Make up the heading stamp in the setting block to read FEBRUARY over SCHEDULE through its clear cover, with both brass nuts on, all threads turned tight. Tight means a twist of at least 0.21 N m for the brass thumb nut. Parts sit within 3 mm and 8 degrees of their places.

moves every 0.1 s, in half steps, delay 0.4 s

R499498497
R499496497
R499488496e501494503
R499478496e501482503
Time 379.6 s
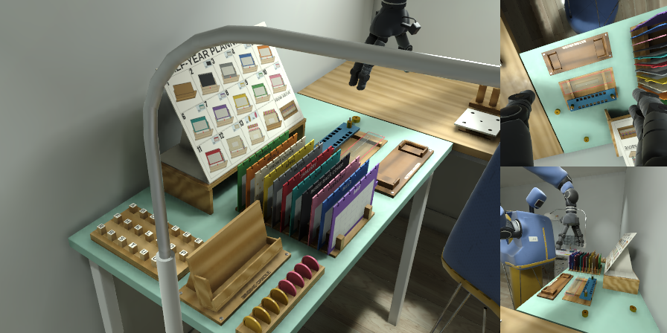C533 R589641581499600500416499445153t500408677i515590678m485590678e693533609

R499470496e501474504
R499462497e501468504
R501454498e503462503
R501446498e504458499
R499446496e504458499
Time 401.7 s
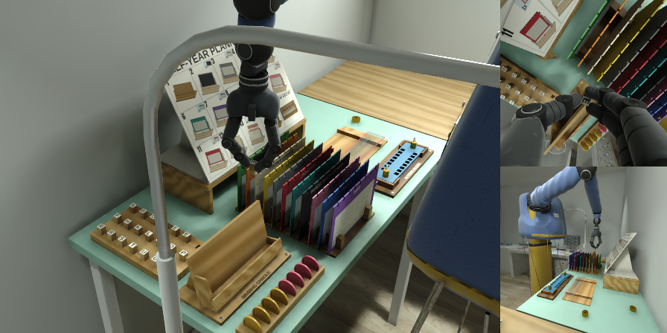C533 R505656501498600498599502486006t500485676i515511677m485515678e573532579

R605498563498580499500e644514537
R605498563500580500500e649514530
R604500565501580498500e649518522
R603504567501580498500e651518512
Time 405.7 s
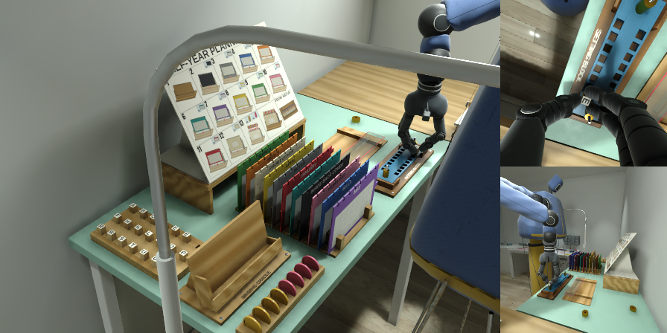C533 R620695578503600506405501531005t500485676i515511677m485515678e714562583

Ri500504500
Ri500505501
Ri500504501
R501494498t500497500i500505501m500502500
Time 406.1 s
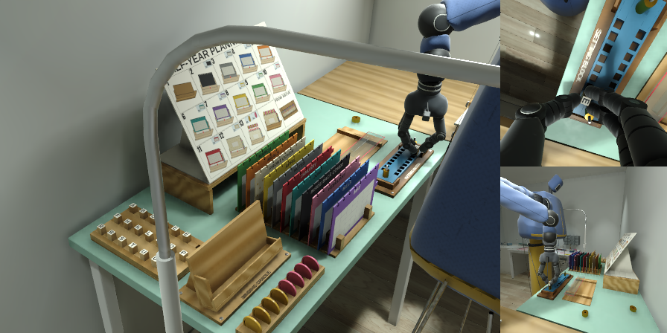C533 R620695578503600506405501531007t500484676i515511677m485516678e714562583

R501480498
R497462497500498500500i500503500m500501500
R481450487500482500500
R461444478500462500500
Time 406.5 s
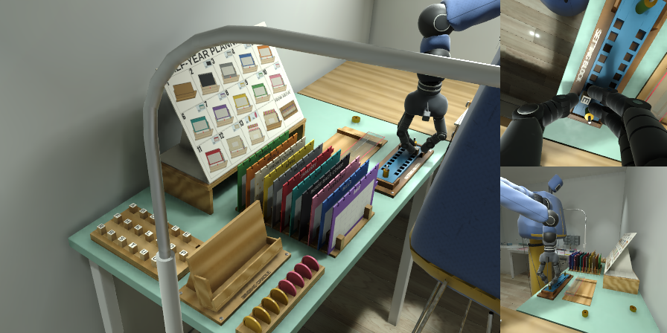C533 R620695578503600506405501531015t500481676i515517678m485519678e714562583

R434446464500444500500e451480529
R409448450500432500500e421478542
R400448447500428500500e405478545
R401450445498428499500e400472541
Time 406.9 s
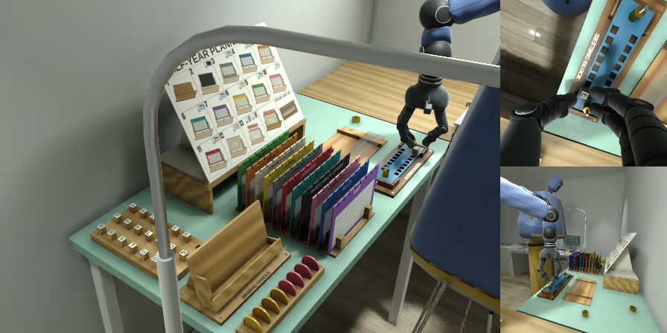C533 R619688577502600506403500525020t500478676i515520678m485520678e715561582

R401448445498426499500
R404450447498428499500
R403452446498426499500e395470526
R399454444498426499500e390466522
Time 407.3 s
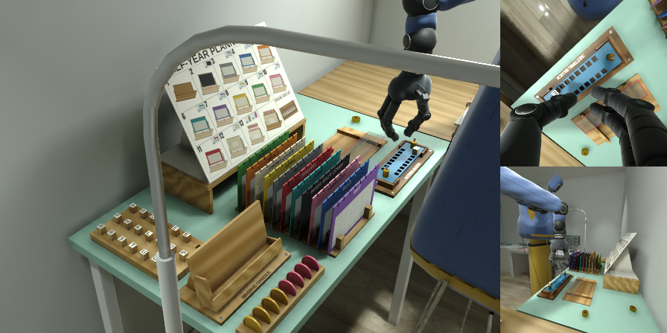C533 R601677568499600507403500477020t500478676i515520678m485520678e698556591

R395460443498426499500e386470516
R393472442498426499500e380476510
R393484442500426500500e379484505
R393490442500428500500e375490498
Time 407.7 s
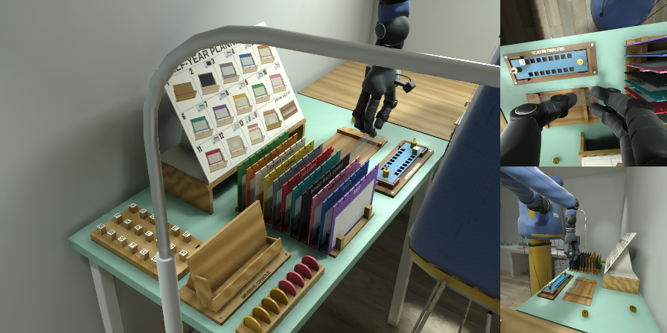C533 R579666556496600505431501428020t500478676i515520678m485520678e672549598

R391494442500426500500e377492492
R393496442500426500500e382494485
R392496440500426500500e380494478
R394498441500428500500e383492471
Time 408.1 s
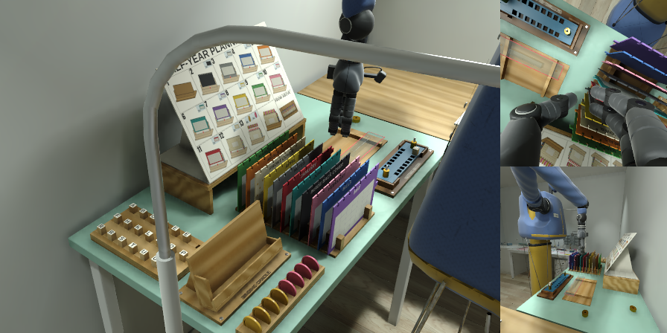C533 R555660544496600502482501402020t500478676i515520678m485520678e642543601

R393498442499428502500e388492464
R391496442499428502500
R391496442500426500500
R391498442502426501500
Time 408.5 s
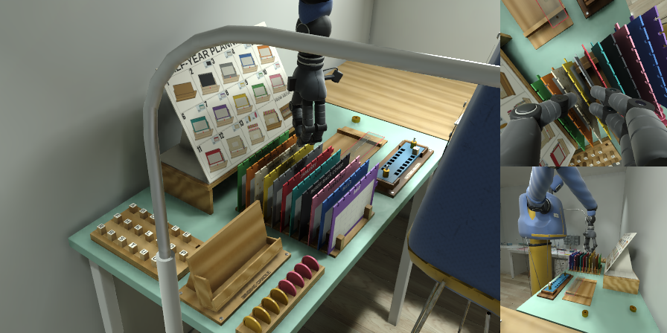C533 R530660531497600500539501408020t500478676i515520678m485520678e611540596

R394498441501428503500e395488439
R394502441501426503500e397488433
R393512442501426503500e402496431
R395522443501426503500e402506424
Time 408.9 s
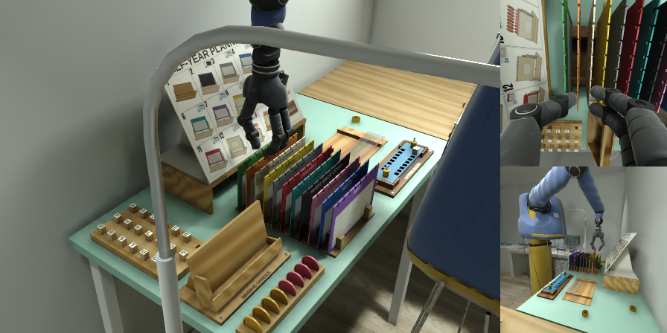C533 R503660517499600498586500449020t500478676i515520678m485520678e577537583

R400536447501426503500e410512425
R406550449501426503500e412518419
R411564451501426503500
R418570456501428504500
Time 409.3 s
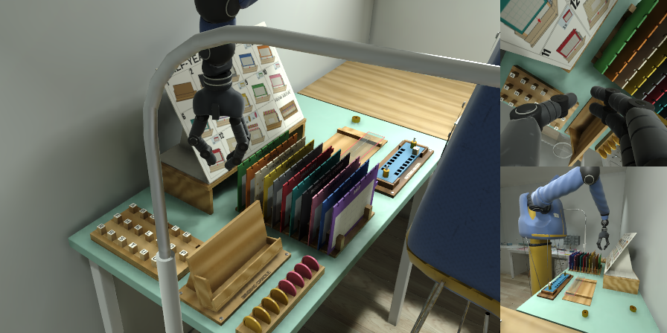C533 R481661506500600498600500497020t500478676i515520678m485520678e559535570

R429568462501434504500
R439562468502444505500
R450552474502454505500
R463540478501462504500
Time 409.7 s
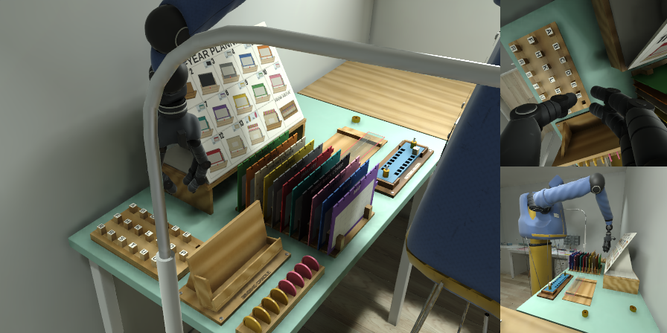C533 R460672494502600499585499552020t500478676i515520678m485520678e539538552

R479530488501472503500
R493524495501482503500
R498512499499492502500
R503502499
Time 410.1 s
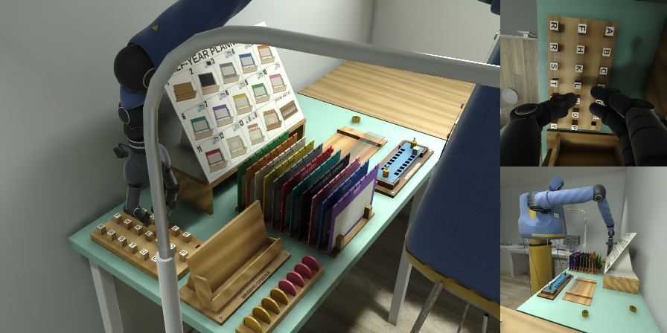C533 R445686487501600500554500584020t500478676i515520678m485520678e526545536

hold
hold
hold
hold
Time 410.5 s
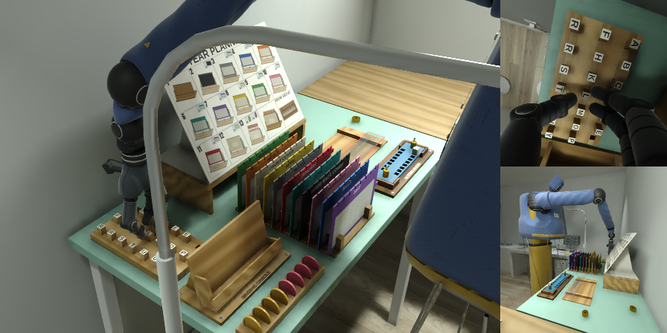C533 R442692485500600500540500591020t500478676i515520678m485520678e523548532

hold
R502498501
hold
R501498498
hold
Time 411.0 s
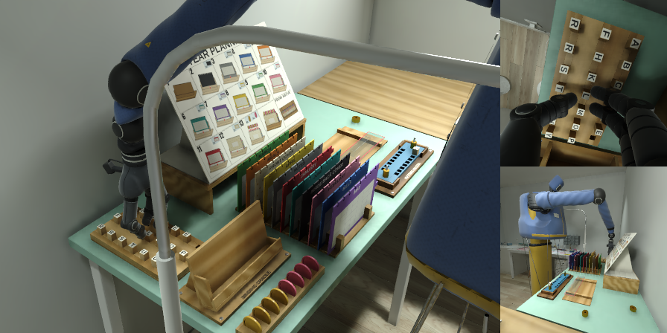C533 R442692485499600500541501591020t500478676i515520678m485520678e523548532

hold
R501510496
R501520496500498500500
R501522496
R501516496t500504500i500496500m500495500
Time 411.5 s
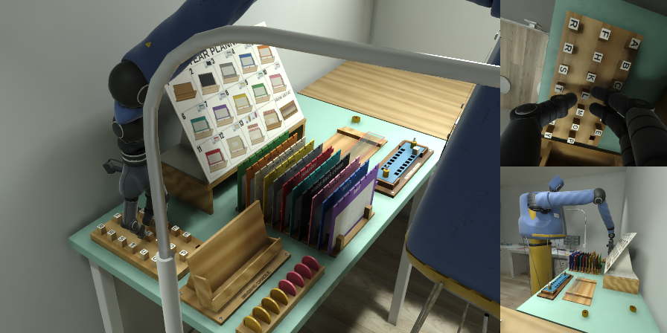C533 R442692486499600500541501591020t500478676i515520678m485520678e523548532

R501510496i500495500
R501504498t500504500m500494500
Rt500504500i500495500m500496500
Rt500502499i500499499m500498499
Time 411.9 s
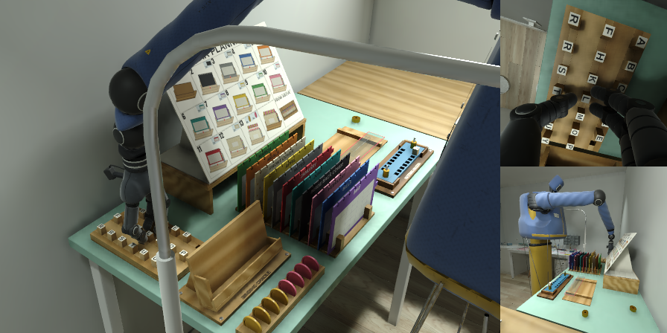C533 R442696485500600499540501592020t500478676i515520678m485520678e523550531

R501484498t500505498i500496498m500496498
R501468498502502501500i500497499
R506456500500514500500
R517450506500528500500i500499500m500496499
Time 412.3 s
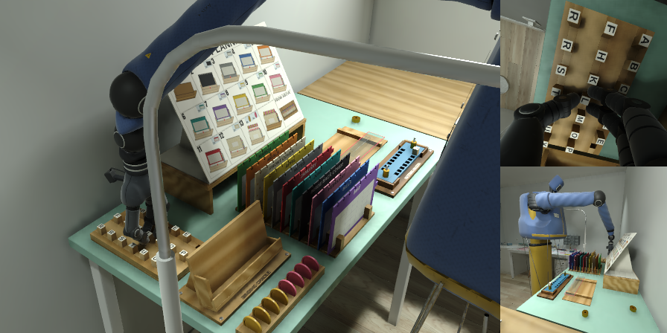C533 R442698485500600500540501592010t500483676i515515678m485515678e523552531

R541438521500544500500e538470554
R567428533497560501500e557468578
R581422540496570501500
R587420542496574499500
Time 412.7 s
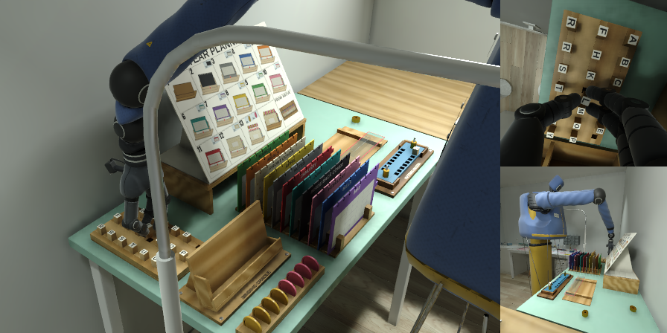C533 R444689486499600500550501587007t500485675i515513677m485514678e525547535

R593426544498576499500
R596434545498576499500
R600444547498574499500e591484577
R603452550498576499500e595484572
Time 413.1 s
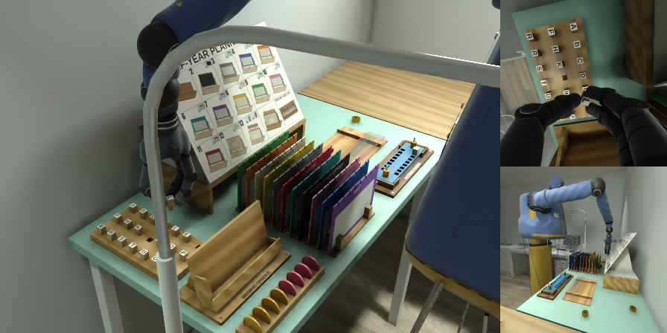C533 R458675493497600499582503558007t500485675i515513677m485514678e536541549

R607462551498576499500
R611472553499576497500
R611482553501576498500
R610490554501576498500e599496550
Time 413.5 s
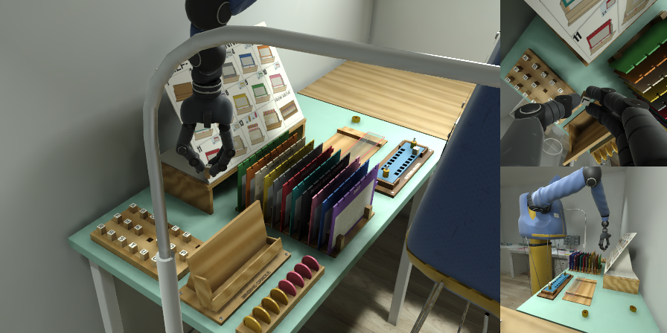C533 R479661504494600499600506503007t500485675i515513677m485514678e557536569

R613496553501576498500e598464540
R613498553501576498500e602470537
R613500551503576499500e605494538
R613500553503574499500e609506535
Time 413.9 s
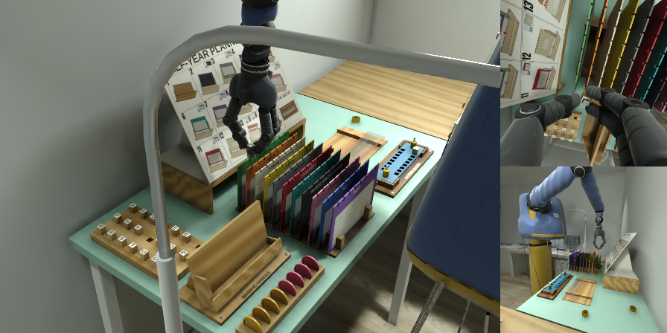C533 R504656517493600502584507447007t500485675i515513677m485514678e580535584

R610500554501574498500e616514533
R610500554501574498500e620514528
R610504554503576499500e620516522
R609508552503576497500
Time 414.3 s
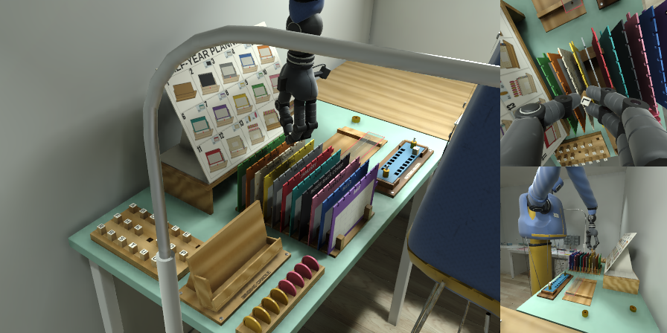C533 R529656530494600506541508409007t500485675i515513677m485514678e603530592

R604518548503572497500e614540513
R598528548503570497500e612548508
R596538547503572497500e607542503
R598546548503574497500t500502500i500498500e608540496
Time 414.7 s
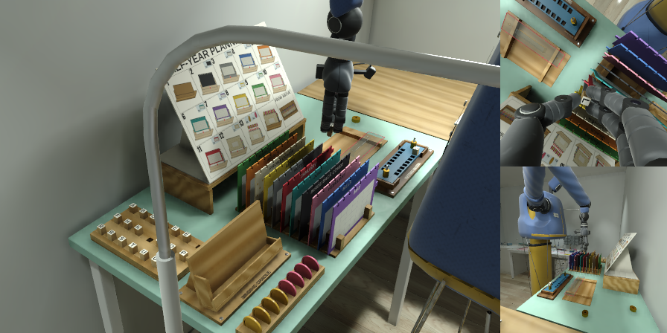C533 R554657543498600508484508402007t500485675i515513677m485514678e629533598

R599550549501574496500e612540489
R601550549501574496500
R598548548503572497500
R598548548503572497500
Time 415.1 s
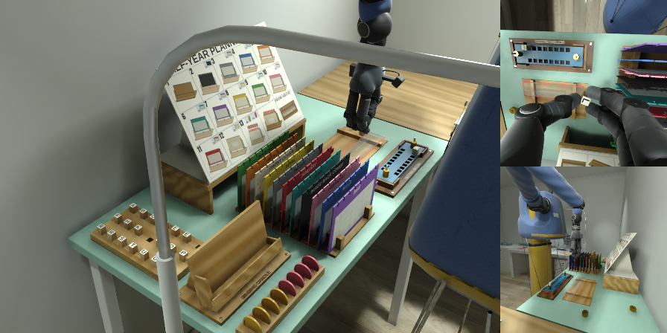C533 R576664554504600509434509426007t500485675i515513677m485514678e654541600

R590544545501568496500
R578538539501560498500e588522468
R559538530503550499500
R541538521503542499500
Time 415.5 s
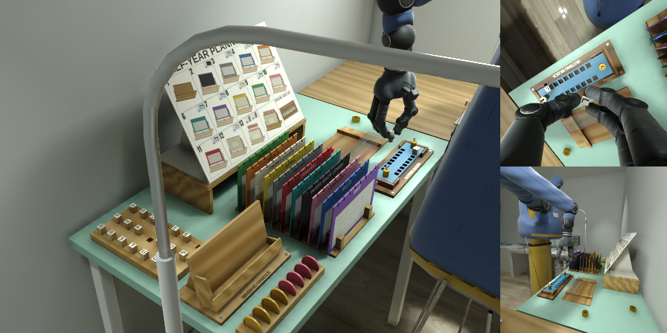C533 R599676566510599505404511474006t500484676i515512677m485514678e680550597

R522532510501532498500
R509526503501522498500
R503514499
R501502496500504500500
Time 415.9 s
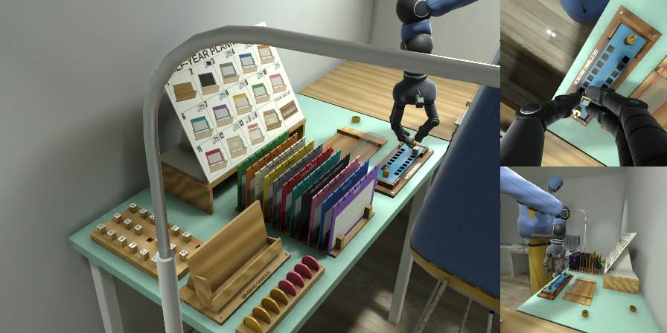C533 R615686575512599500402512517006t500484676i515512677m485514678e699556591

hold
R499496497502500501500
hold
hold
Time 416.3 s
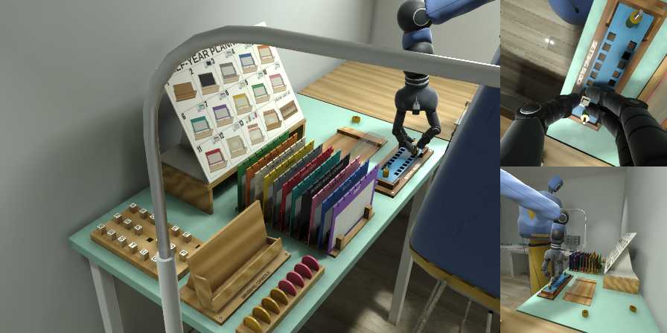C533 R617691576513599498406513531006t500484676i515512677m485514678e700558590

hold
hold
hold
R499496496
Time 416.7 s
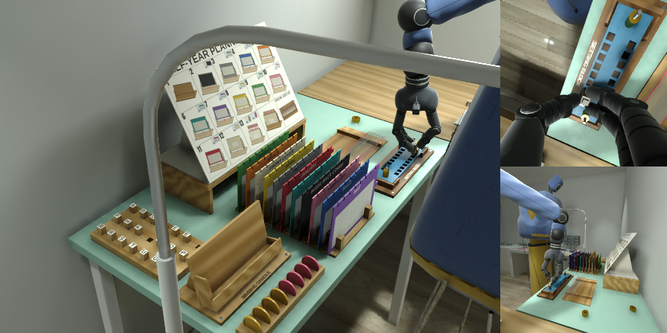C533 R617691576513599499406513532006t500484676i515512677m485514678e700558590

Rt500504499i500498499m500496499
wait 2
R499502497497500497500
R497506497494500494500
R497508497496500494500
R499508497
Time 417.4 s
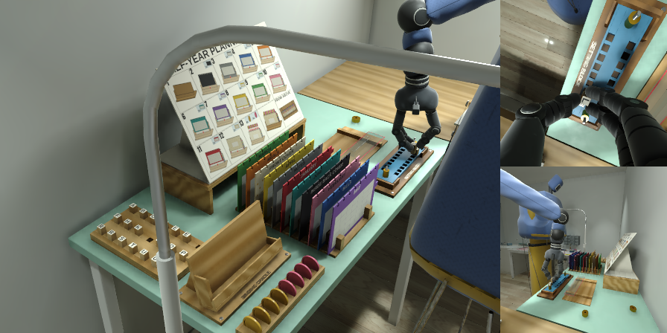C533 R617691576513599499406513532006t500485676i515512677m485514678e700558590

R501506498
R503504497
R501506496
R499506496
